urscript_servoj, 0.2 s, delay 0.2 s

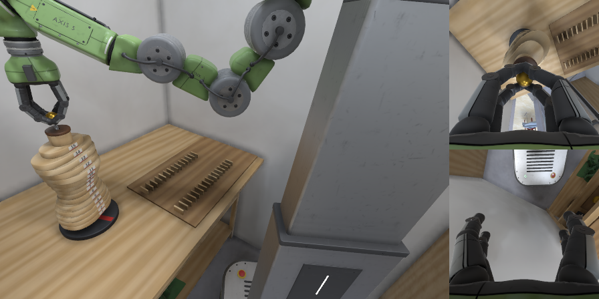R joints -17 -66 67 107 127 139 54, 260 -141 201, 0 0 -100, 0 100 0, 126, tips 18 -74 147, 18 74 147, -18 74 147, -18 -74 147. L joints 97 30 72 12 63 -151 89, 19 729 386, 0 -1 -100, 54 -84 1, 0, tips 20 1 144, 18 -3 145, -18 -5 145, -18 6 145. Torso joints 799. Base. Camera -459 277 637, 85 0 -53, 5 -100 8
servoj([-0.2957, -1.1498, 1.1764, 1.8654, 2.2141, 2.4254, 0.9389]) # right
rq_move(0) # right
set_thumb([0.018, -0.074, 0.147]) # right
set_index([0.018, 0.074, 0.147]) # right
set_middle([-0.018, 0.074, 0.147]) # right
set_ring([-0.018, -0.074, 0.147]) # right
servoj([1.6855, 0.5194, 1.2619, 0.2021, 1.0924, -2.6325, 1.5474]) # left
rq_move(255) # left
set_thumb([0.020, 0.001, 0.144]) # left
set_index([0.018, -0.003, 0.145]) # left
set_middle([-0.018, -0.005, 0.145]) # left
set_ring([-0.018, 0.006, 0.145]) # left
set_torso([0.799])
set_base([0.000, 0.000, 0.0000])

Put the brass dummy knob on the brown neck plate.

servoj([1.6859, 0.4903, 1.2599, 0.2361, 1.0733, -2.6130, 1.5295]) # left
set_thumb([0.018, -0.009, 0.138]) # left
set_index([0.018, 0.014, 0.135]) # left
set_middle([-0.018, 0.013, 0.135]) # left
set_ring([-0.018, -0.014, 0.135]) # left
